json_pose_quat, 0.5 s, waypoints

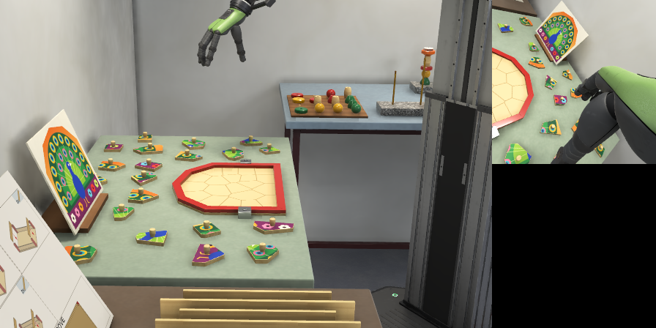R 462 -396 1062, 1 0 -100, 100 0 1, 96, tips 15 -12 123, 21 106 124, 4 106 125, -13 107 122. Base. Camera 1416 1134 1404, -52 -78 -34, -83 55 1
{"arm": {"position": [0.462, -0.396, 1.062], "rotation": [0.002, 0.707, 0.707, 0.003], "gripper": 0.096, "thumb": [0.015, -0.012, 0.123], "index": [0.021, 0.106, 0.124], "middle": [0.004, 0.106, 0.125], "ring": [-0.013, 0.107, 0.122]}, "base": [0.000, 0.000, 0.000]}

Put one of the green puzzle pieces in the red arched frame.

{"arm": {"position": [0.468, -0.394, 1.060], "rotation": [0.000, 0.707, 0.707, 0.000]}, "base": [0.109, 0.007, 0.140]}
